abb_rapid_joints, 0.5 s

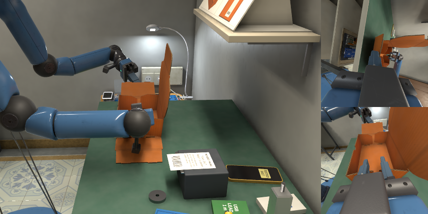R joints 5 21 72 71 -94 -95, 562 -44 74, 2 94 -33, 99 2 11, 36. L joints 33 15 83 65 -94 -8, 561 288 65, 48 -77 -42, 1 -47 88, 0. Torso joints 651. Base. Camera 562 -1062 542, 7 92 -40, 100 -7 1
T_ROB_R: MoveAbsJ [4.7,20.8,71.7,71.0,-94.3,-95.3], vmax, fine, tool0;
T_ROB_R: g_MoveTo 35.6;
T_ROB_L: MoveAbsJ [33.0,14.8,82.6,65.3,-94.0,-7.5], vmax, fine, tool0;
T_ROB_L: g_MoveTo 0.0;
Set_torso [650.8];
Set_base [0.0,0.0,0.0];

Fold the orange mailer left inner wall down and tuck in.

T_ROB_R: MoveAbsJ [4.5,22.0,67.7,70.4,-94.7,-93.1], vmax, fine, tool0;
T_ROB_R: g_MoveTo 30.6;
T_ROB_L: MoveAbsJ [31.0,14.9,81.0,68.6,-92.4,-6.4], vmax, fine, tool0;
T_ROB_L: g_MoveTo 43.1;
Set_torso [649.9];
Set_base [0.1,0.1,0.0];
